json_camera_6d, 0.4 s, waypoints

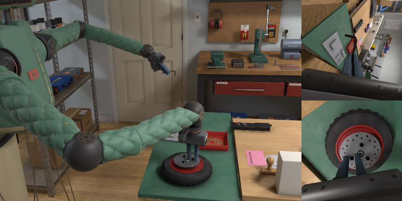R 177 239 1360, 4 93 37, -91 -12 39, 18. L 100 -171 1944, 60 67 -44, 22 -66 -71, 4. Base. Camera 809, -4 -93 -37
{"right": {"position": [0.177, 0.239, 1.360], "rotation": [-0.403, 0.357, -0.843, -0.914, -0.117, 0.388], "gripper": 0.018}, "left": {"position": [0.100, -0.171, 1.944], "rotation": [0.773, -0.328, 0.543, 0.220, -0.665, -0.714], "gripper": 0.004}, "base": [0.000, 0.000, 0.000]}

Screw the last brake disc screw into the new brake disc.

{"right": {"position": [0.177, 0.238, 1.359], "rotation": [0.430, 0.323, -0.843, -0.902, 0.191, -0.387], "gripper": 0.015}, "left": {"position": [0.100, -0.172, 1.944], "rotation": [0.772, -0.329, 0.543, 0.219, -0.665, -0.714], "gripper": 0.000}, "base": [0.000, 0.000, 0.000]}
